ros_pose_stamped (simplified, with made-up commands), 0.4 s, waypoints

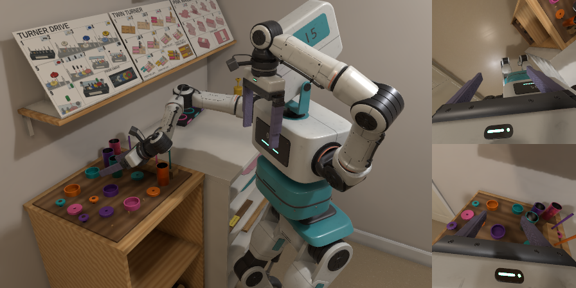R 618 -353 131, 62 -58 -53, -68 -73 1, 99. L 275 132 425, 0 0 -100, 0 -100 0, 128. Base. Camera 755 893 876, -37 -80 -48, -91 42 0
right_pose: {position: {x: 0.6185, y: -0.3526, z: 0.1314}, orientation: {x: 0.814, y: -0.317, z: 0.452, w: 0.179}}
right_gripper: {position: 0.0988}
left_pose: {position: {x: 0.2750, y: 0.1324, z: 0.4250}, orientation: {x: 1.000, y: 0.000, z: 0.000, w: 0.001}}
left_gripper: {position: 0.1280}
base: {forward: 0.0000, left: 0.0000, turn_left: 0.000}

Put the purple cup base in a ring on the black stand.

right_pose: {position: {x: 0.6291, y: -0.3494, z: 0.1119}, orientation: {x: 0.831, y: -0.289, z: 0.449, w: 0.156}}
right_gripper: {position: 0.0756}
left_pose: {position: {x: 0.2751, y: 0.1325, z: 0.4249}, orientation: {x: 1.000, y: 0.000, z: 0.000, w: 0.001}}
